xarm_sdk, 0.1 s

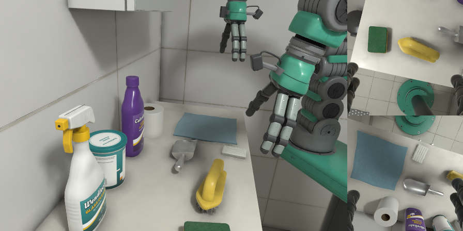R 454 -279 328, 0 0 -100, 24 97 0, 126, tips 0 -75 146, 12 74 147, -12 74 147. L 589 52 234, 23 -18 -96, -39 -92 8, 126, tips 0 75 145, 12 -74 147, -12 -74 147. Camera 936 410 442, -37 -85 -38, -92 38 5
right.set_servo_cartesian([454.4, -278.8, 327.8, 180.0, 0.0, 166.0])
right.set_gripper_position(850)
right.move_thumb(0.0, -74.9, 145.6)
right.move_index(11.5, 73.6, 146.7)
right.move_middle(-11.5, 73.6, 146.7)
left.set_servo_cartesian([588.9, 51.6, 234.4, 175.5, -16.3, -21.9])
left.set_gripper_position(850)
left.move_thumb(0.0, 75.2, 145.4)
left.move_index(11.5, -74.1, 146.5)
left.move_middle(-11.5, -74.1, 146.5)

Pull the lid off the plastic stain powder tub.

left.set_servo_cartesian([631.2, 13.5, 216.3, 173.2, -28.8, -26.6])
